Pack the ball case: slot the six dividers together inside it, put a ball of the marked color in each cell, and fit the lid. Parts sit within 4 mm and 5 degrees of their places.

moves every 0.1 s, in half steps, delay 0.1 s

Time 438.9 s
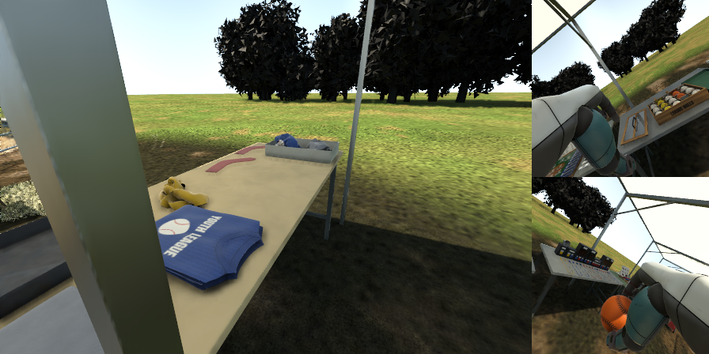C521 R000506000516587452527450418045t521513653i521601655m509556579e000543000 L000506000546587481420550532050t521490653i521394654m509446593e000559047

B555467560
B554467558
B552468556
B550470553
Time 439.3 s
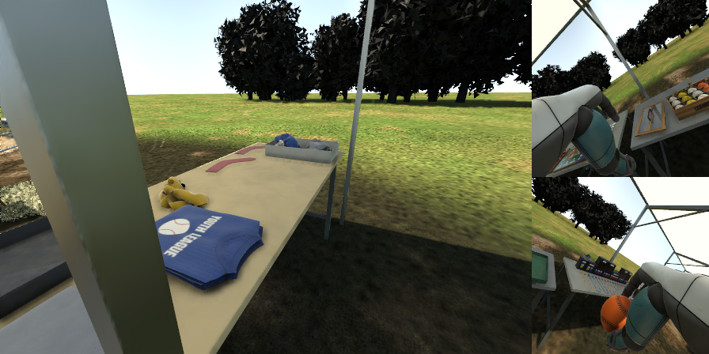C521 R000506000524587456541450424045t521513653i521601655m509556579e000543000 L000506000549587490415550518050t521490653i521394654m509446593e000559049

B547471551
B545472549
B543473547
B541475544
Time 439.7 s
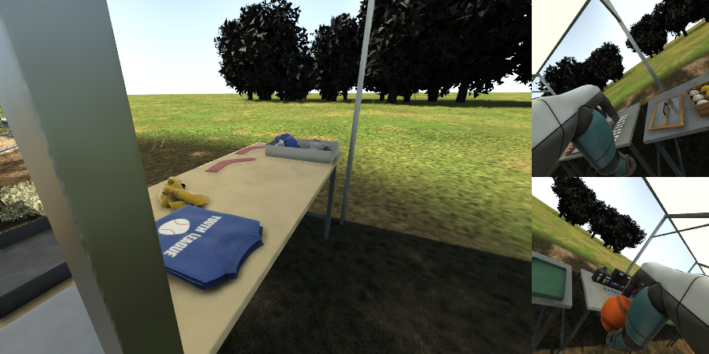C521 R000506000530587460552450431045t521513653i521601655m509556579e000543000 L000506000550587497414550505050t521490653i521394654m509446593e000559051

B538476541
B535478538
B532480535
B529482531
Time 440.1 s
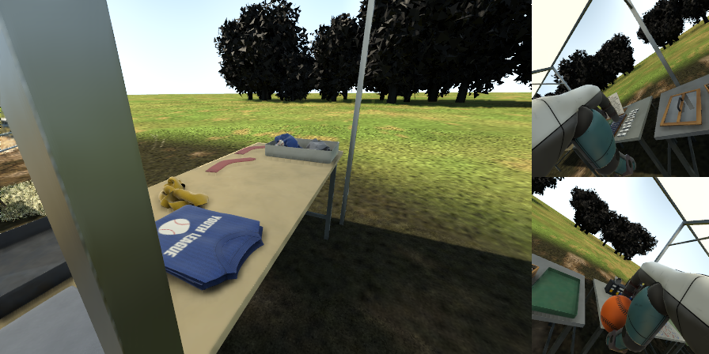C521 R000506000535587464560450438045t521513653i521601655m509556579e000543000 L000506000550587503414550495050t521490653i521394654m509446593e000559052

B525483528
B522485525
B519487522
B516489518
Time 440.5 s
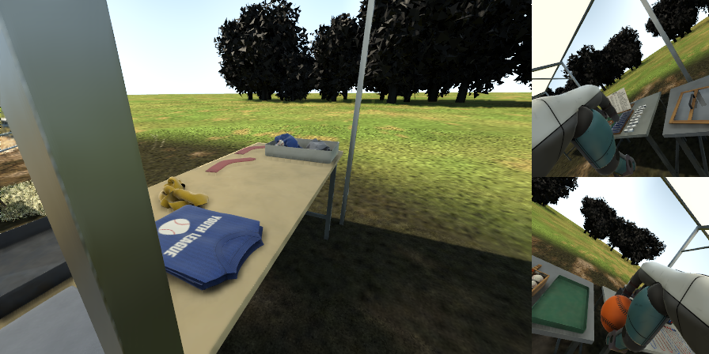C521 R000506000537587467565450442045t521513653i521601655m509556579e000543000 L000506000550587507414550488050t521490653i521394654m509446593e000559052

B513492514
B510494510
B506496506
B503498503
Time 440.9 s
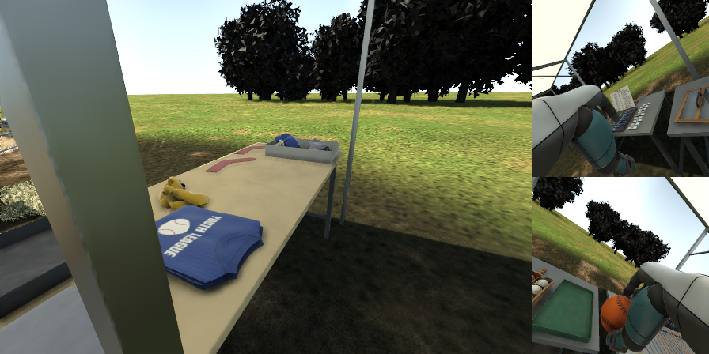C521 R000506000538587468567450445045t521513653i521601655m509556579e000543000 L000506000549587509415550485050t521490653i521394654m509446593e000559052

hold
hold
hold
hold
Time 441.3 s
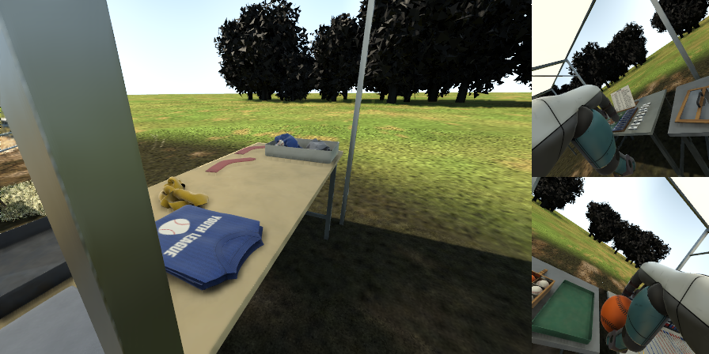C521 R000506000539586468567450445045t521513653i521601655m509556579e000543000 L000506000549587509415550485050t521490653i521394654m509446593e000559052

hold
B501500500
B507499501
B515497502
B525495504
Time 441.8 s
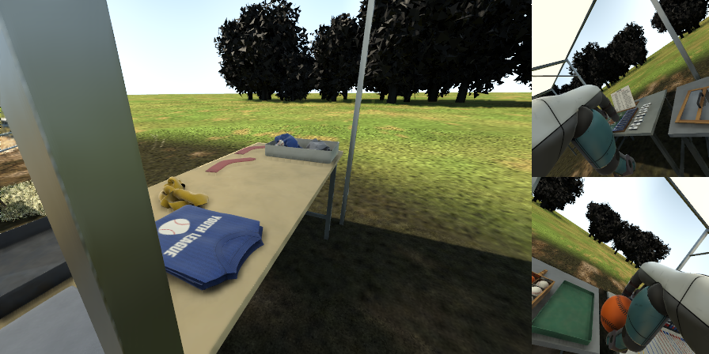C521 R000505000539586468566449445045t521513653i521601655m509556579e000543000 L000505000550586509415550485050t521490653i521394654m509446593e000559051

B534494505
B542493506
B549491507
B555490508
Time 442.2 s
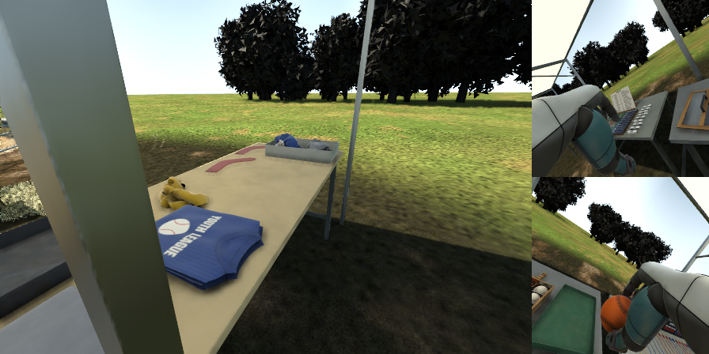C521 R000505000539586469568450446045t521513653i521601655m509556579e000543000 L010506000549587510415550483050t521490653i521394654m509446593e000559046

B560489508
B563489509
B566488510
B568488510
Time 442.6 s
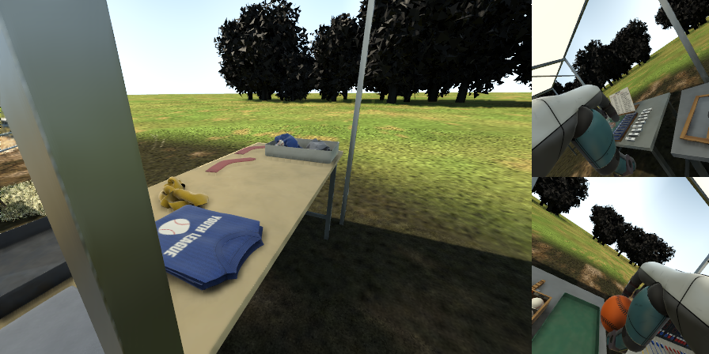C521 R000506000540586470569450448045t521513653i521601655m509556579e000543000 L034506000549587511416550481050t521490653i521394654m509446593e000559038

B568488510
B567488509
B565489509
B561489509
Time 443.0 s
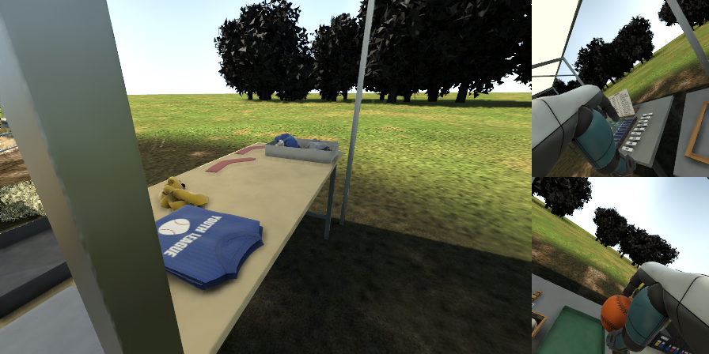C521 R019506000541587471571450450045t521513653i521601655m509556579e000543000 L060506000548587512416550478050t521490653i521394654m509446593e000559030

B556490508
B551491507
B544492506
B536494506
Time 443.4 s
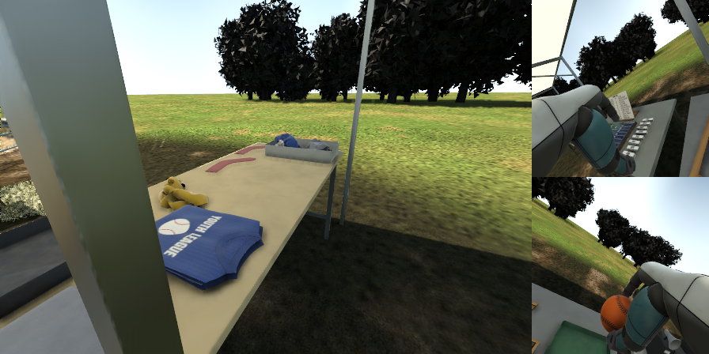C521 R044506000541587472572450452045t521513653i521601655m509556579e000543000 L080506000548587514417550477050t521490653i521394654m509446593e010559024

B528495504
B519496503
B510498502
hold
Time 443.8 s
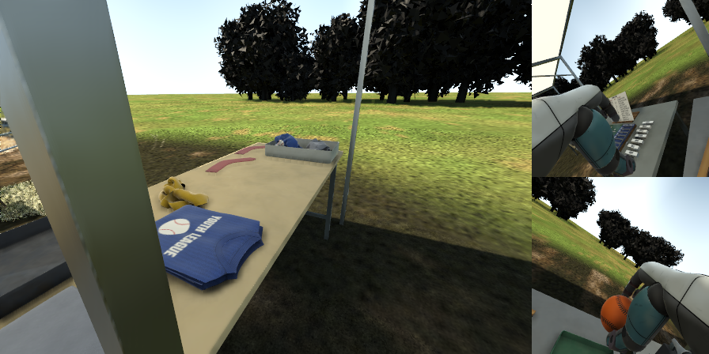C521 R055506000542587472572450452045t521513653i521601655m509556579e000543000 L088506000548587514417550476050t521490653i521394654m509446593e018559022

hold
hold
hold
hold
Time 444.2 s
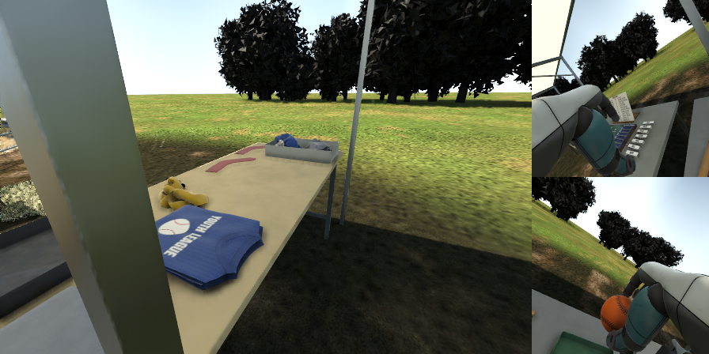C521 R053505000542586472572450452045t521513653i521601655m509556579e000543000 L086506000548587514417550476050t521490653i521394654m509446593e017559023

hold
hold
hold
R500520521500488504500
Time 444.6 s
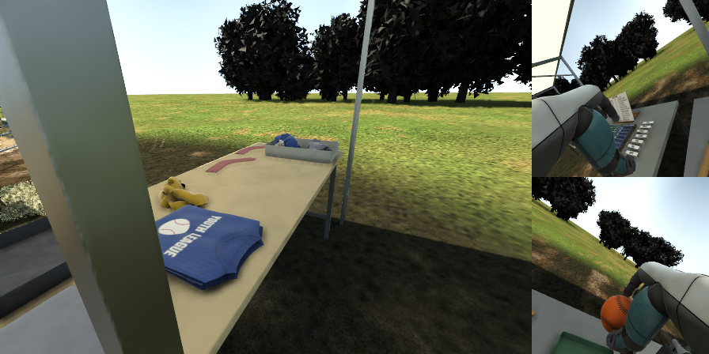C521 R054506000542586472572450452045t521513653i521601655m509556579e000543000 L087506000548587514417550476050t521490653i521394654m509446593e018559023

R502542542500476512500
R501554552499470514500
R501556556501468515500
R501556556501466515500
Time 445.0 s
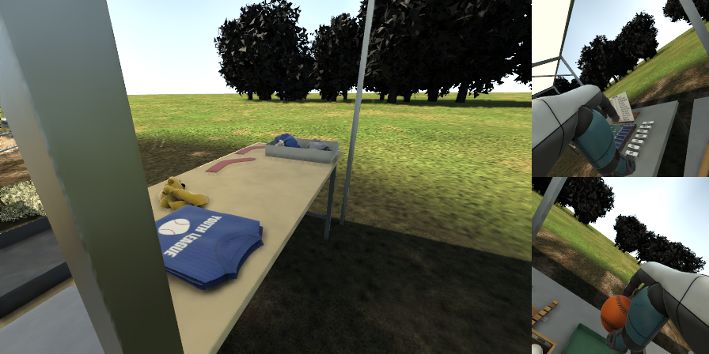C521 R054516000538590480585457469045t521513653i521601655m509556579e000545000 L087506000548587514417550476050t521490653i521394654m509446593e018559023

R501556556501466515500
R501556556501466515500
R501556556500466516500
R501558556500466516500
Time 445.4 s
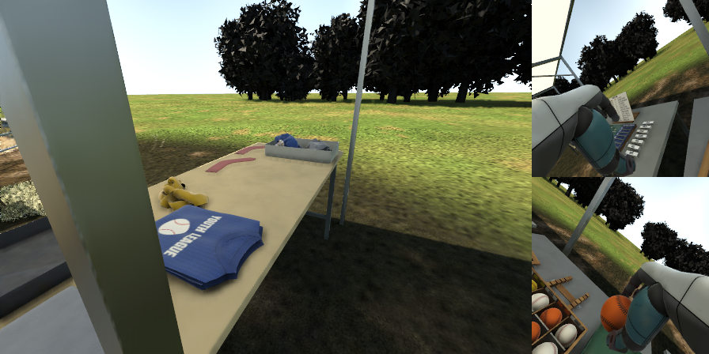C521 R054529000532594488594467491045t521513653i521601655m509556579e000547000 L087506000548587514417550476050t521490653i521394654m509446593e018559023

R504558557501466515500
R504556557501466515500
R501558556501466515500
R502558558501468515500
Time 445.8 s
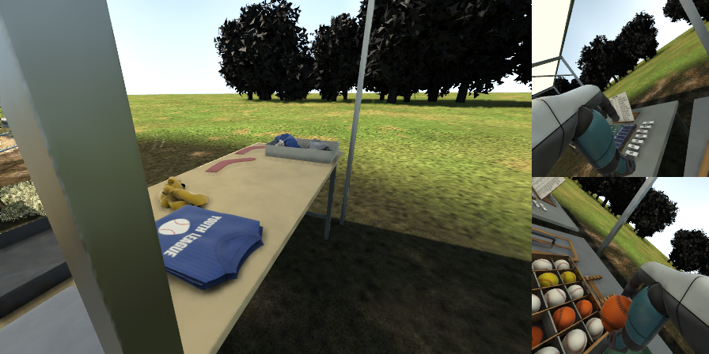C521 R054542000523597494596478516045t521513653i521601655m509556579e000551000 L087506000548587514417550476050t521490653i521394654m509446593e018559023

R504558557502468517500
R504556557500466516500
R504558557500466516500
R504558557501468515500
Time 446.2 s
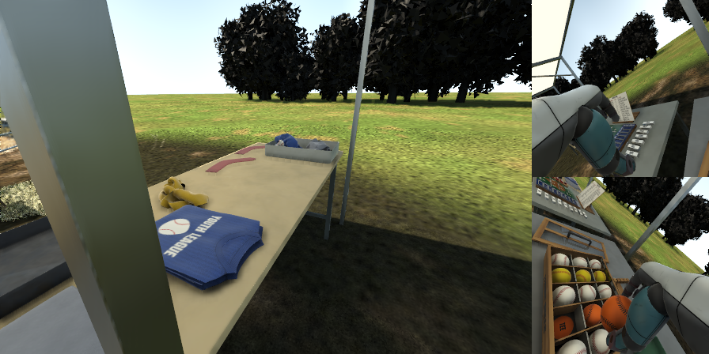C521 R054555000512599498591490540045t521513653i521601655m509556579e000558000 L087506000548587514417550476050t521490653i521394654m509446593e018559023

R503556555501468515500
R502552554500470513500e545526519
R503546546500474513500
R501526527
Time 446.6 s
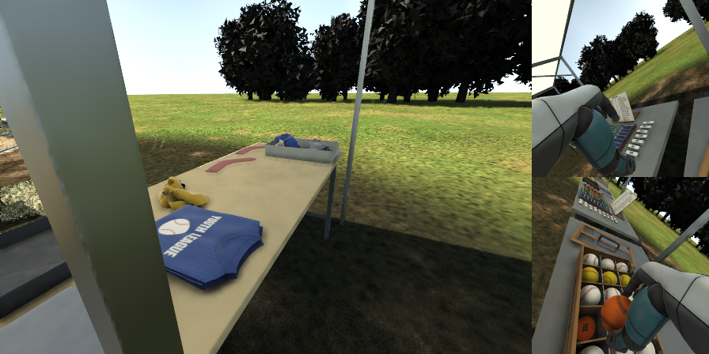C521 R054566000501600500581499559045t521513653i521601655m509556579e000564000 L087506000548587514417550476050t521490653i521394654m509446593e018559023

R500508509501496502500
hold
R499498498500500500500
R500502500
